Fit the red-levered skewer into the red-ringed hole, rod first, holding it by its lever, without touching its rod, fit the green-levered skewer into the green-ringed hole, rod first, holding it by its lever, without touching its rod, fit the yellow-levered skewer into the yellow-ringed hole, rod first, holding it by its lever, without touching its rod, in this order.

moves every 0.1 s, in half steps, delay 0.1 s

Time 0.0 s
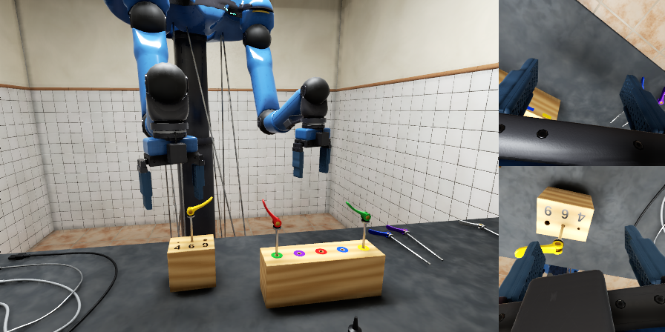C512 R460548379500600500416500446094e431512450 L543548437500600500584500554094e519513510

hold
B502500500
B508500500
B515500500
B521500500
B525500500
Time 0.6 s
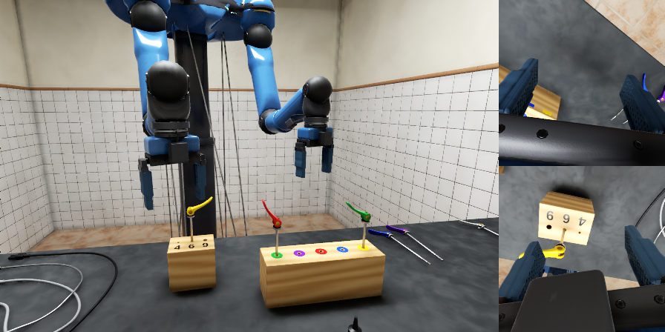C512 R462548376500600500416500446094e433512447 L545548434500600500584500554094e521513507

B528500500
B529501500
B527501500
B523500500
B518500500
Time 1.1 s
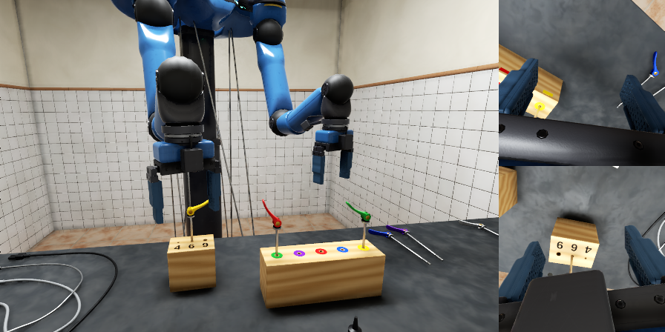C512 R471548363500600501416500446094e441512435 L554548421500600500584500554094e529513495

B512500500
R497498503
hold
hold
hold
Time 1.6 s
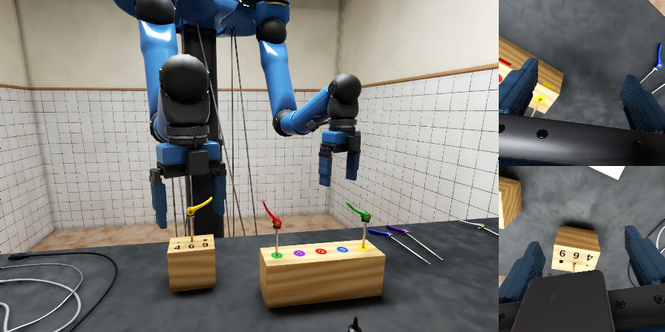C512 R473548359500600501416500446094e444512430 L556548418500600500584500554094e532513490

hold
hold
hold
hold
hold
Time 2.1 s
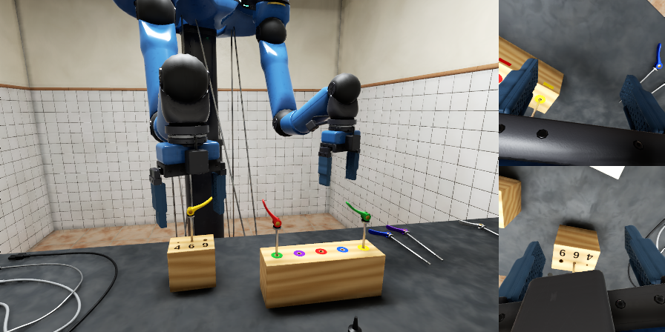C512 R473548359500600501416500446094e444512430 L556548418500600500584500554094e532513490

hold
R467498496 L483496486499488501460
R438500489 L465494468500476503460
R418500483499500499500 L452492455501470504460
R407500480497500500500 L448490451500466506500
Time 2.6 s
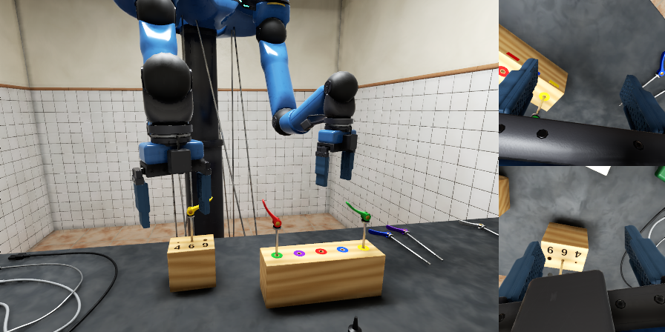C512 R462548358500600500416500446094e440513431 L550547412498600500575501566083e531511486

R401500480 L446490449500464506463
R404500483 L446490452500464506500
R405500485 L446490452500466506500
R408498485501500501500 L448490451500466506500
R424498486 L448490451500464506500
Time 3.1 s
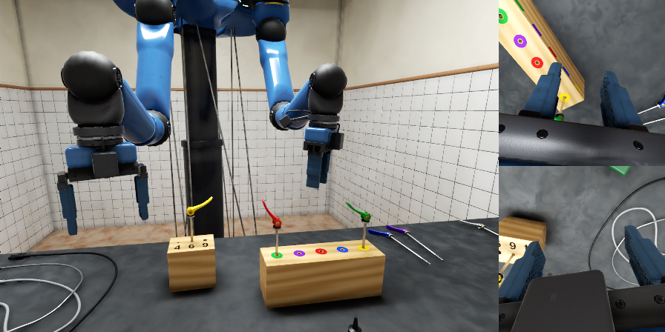C512 R438548353500600499416500446094e433513430 L537545399494600500551504586046e528507477

R443500489501500501500 L448490451501464504500
R469500494 L448490451503464506500
L448490451503464506500
L448490451501466507500
L448490451501466507500
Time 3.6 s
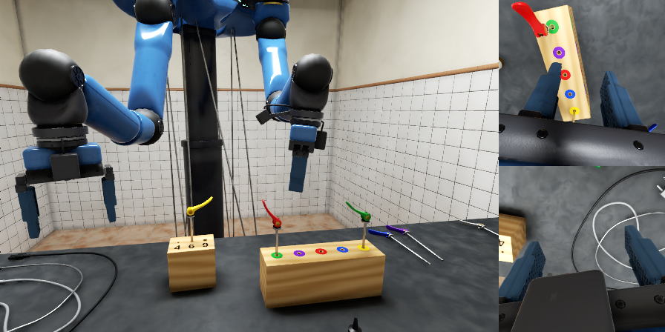C512 R427548351500600500416500445094e428512427 L520542384488599499516503599046e523497464

L449490452503464506500
L448490453503466506500
L456492459501472504500
L467494470501478501500
L484494484501488501500
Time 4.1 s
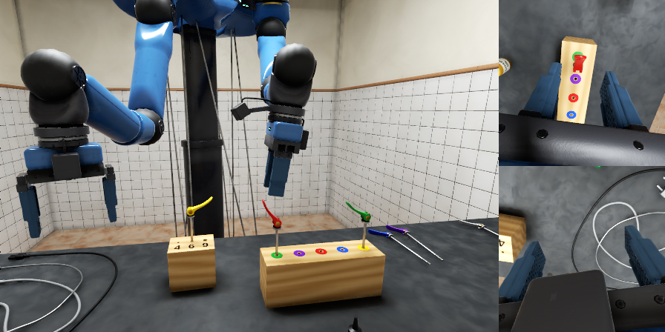C512 R427548351500600500416500445094e429512428 L509540373485599498489500599046e519488455

L496496496
hold
hold
L493532504
L486560506500498500484
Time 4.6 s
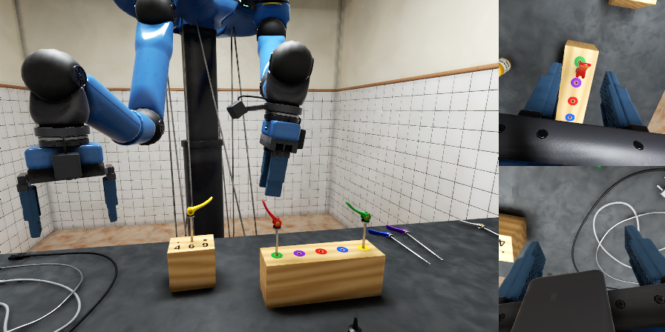C512 R428548351500600500416500445094e429512428 L508540372485599498486500599046e518485453

L487556504
L493534499
L499516499
hold
hold
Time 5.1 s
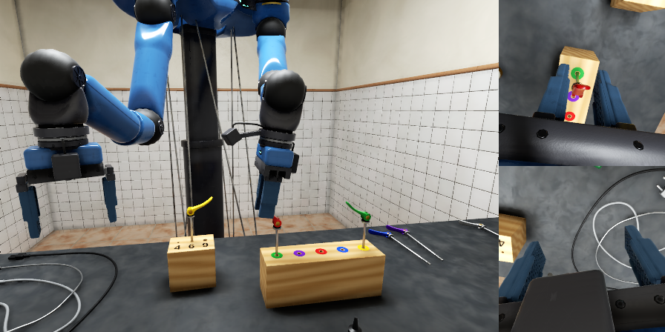C512 R427548351500600500416500446094e429512428 L505551372485599498485499599030e517485453

L499500501500500500470
L499500501
hold
hold
hold
hold
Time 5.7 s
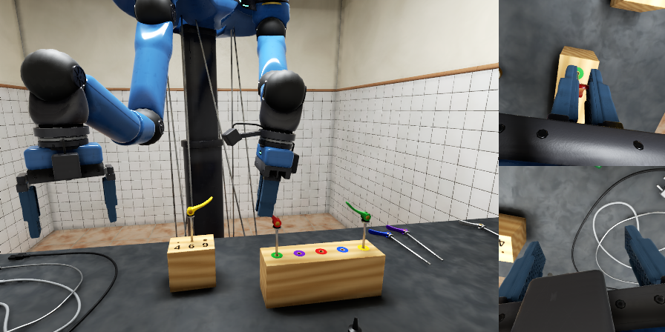C512 R427548351500600500416500446094e429512428 L505552373485599498485499599014e517486453

L500476500
L500450500
L500426500
L500412500
L500414500
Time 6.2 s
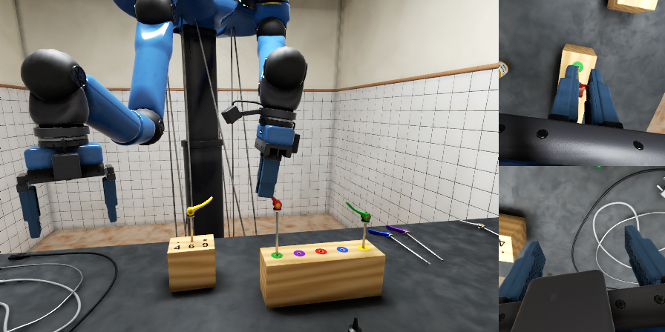C512 R427548351500600500416500446094e429512428 L505539372485599498485500599014e517486454

L501430501500500500500
L511460503
L527486504
L550498507
L568502511
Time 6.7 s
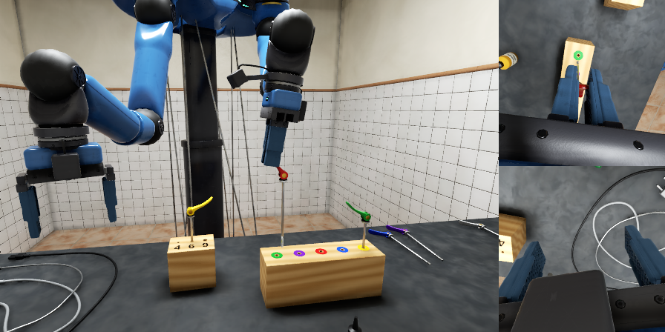C512 R427548351500600500416500446094e429512428 L509527373485599498485500599014e518485453

L578504513
L575504513
L559502508
L540502506
L518500504
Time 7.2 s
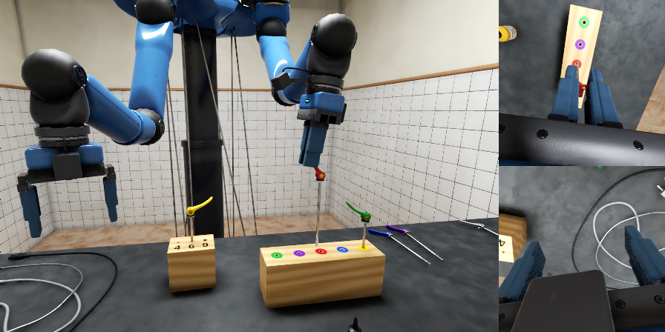C512 R428548351500600500416500445094e429512428 L528528376484599498485500599014e527487455

L506500503
hold
hold
hold
L500504500
L499508499
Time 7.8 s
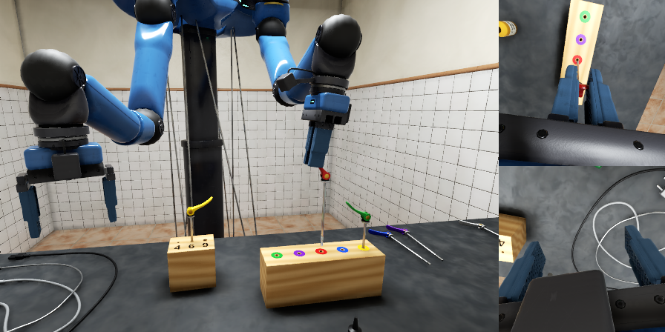C512 R427548351500600500416500446094e429512428 L529528376485599498485500599014e529487455

L499510499
L499510499
L499510501
L499508501
L501508501
